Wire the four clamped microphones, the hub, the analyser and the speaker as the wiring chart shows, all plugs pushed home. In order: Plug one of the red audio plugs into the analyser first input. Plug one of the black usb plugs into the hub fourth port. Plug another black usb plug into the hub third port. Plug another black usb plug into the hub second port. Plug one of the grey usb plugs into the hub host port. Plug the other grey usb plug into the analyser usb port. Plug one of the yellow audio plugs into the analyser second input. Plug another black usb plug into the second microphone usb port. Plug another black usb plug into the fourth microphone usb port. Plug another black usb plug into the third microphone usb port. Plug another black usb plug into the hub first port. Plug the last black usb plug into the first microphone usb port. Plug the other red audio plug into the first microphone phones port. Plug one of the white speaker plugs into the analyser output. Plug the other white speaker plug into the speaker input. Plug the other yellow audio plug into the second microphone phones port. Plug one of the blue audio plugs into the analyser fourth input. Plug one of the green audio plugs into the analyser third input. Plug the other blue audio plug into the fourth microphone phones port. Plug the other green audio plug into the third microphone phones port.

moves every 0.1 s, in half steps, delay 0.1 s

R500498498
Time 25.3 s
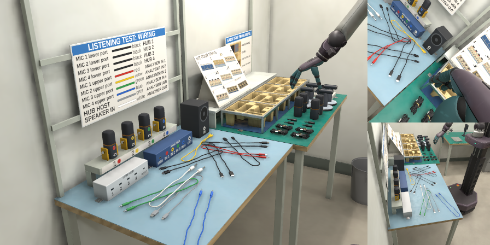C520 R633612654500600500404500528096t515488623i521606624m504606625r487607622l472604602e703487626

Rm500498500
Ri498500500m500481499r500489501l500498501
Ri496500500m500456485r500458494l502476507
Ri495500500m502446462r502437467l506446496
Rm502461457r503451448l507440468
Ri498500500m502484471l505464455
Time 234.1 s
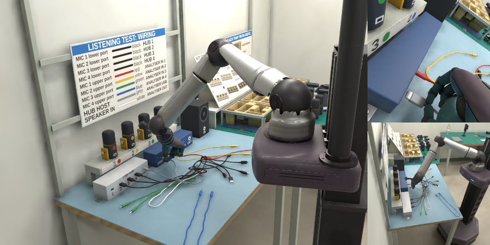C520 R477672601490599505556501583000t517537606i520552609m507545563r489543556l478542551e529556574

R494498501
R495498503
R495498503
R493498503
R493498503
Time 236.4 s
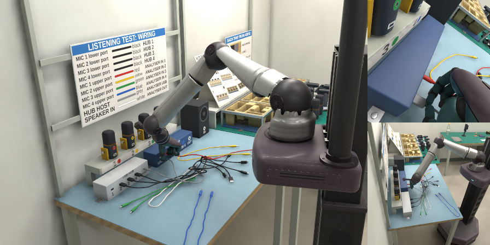C520 R474672602492600505556500583000t515538606i519552609m507545563r489543556l478542551e527559573

hold
hold
R495498503
R500498500
R502498498t504513492i502488490m500499502r500500502l501499501
Rt503502498i500500496m500498507r500499504l501497503
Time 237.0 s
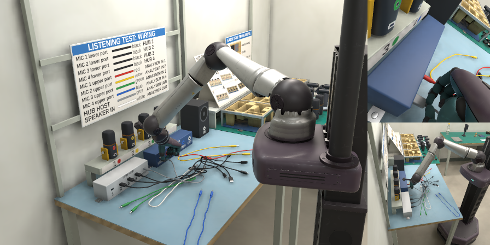C520 R474672602491599505556500583000t515538606i519552609m507545563r489543556l478542551e527558573

Rt502495502i499509499m500500508r501498508l501498506
Rt502494502i499510500m500500506l500499504
Rt501493502i498509501m499501503r500499505
Rt501495500i499503500m499499503l500500502
Rt501497499m500500502
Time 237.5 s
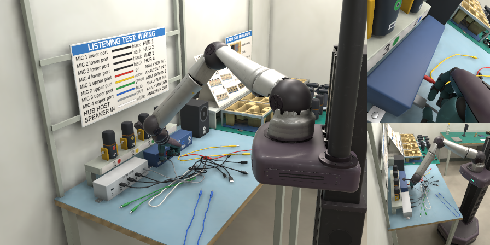C520 R474672602491599505556500583006t517532607i518562608m506544572r490540565l478540557e527558573

R500496498t500500499i500499500m500500501
R500484498t500502499m500500501l501500501
R500468498t500502500
R502454498
R502448498
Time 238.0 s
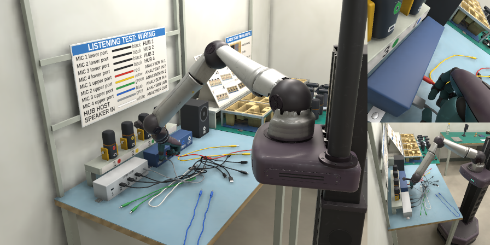C520 R474670602491599505556500583006t518531606i518562608m506544574r490540566l479539559e528557573

R502460498
R502476498
hold
hold
hold
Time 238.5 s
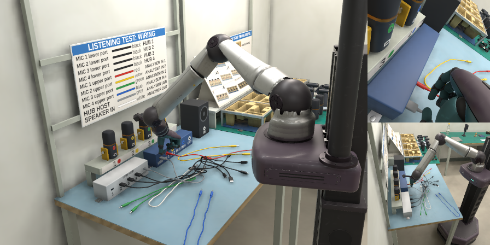C520 R474663602491599505556500583006t518532606i518562608m506544574r490540566l479539559e530552572

B500499500
B498492500
B494480500
B490466500
B486454500
R503500505 B484446500
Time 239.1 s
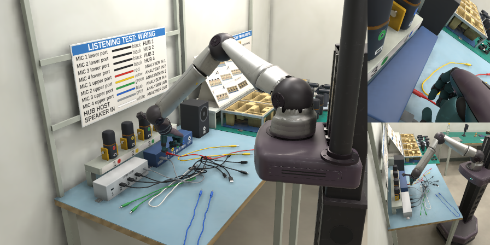C520 R480663611492599506556500583006t518532606i518562608m506544574r490540566l479539559e537551584

B484444500
B485447500
B486453500
B489462500
B493475500
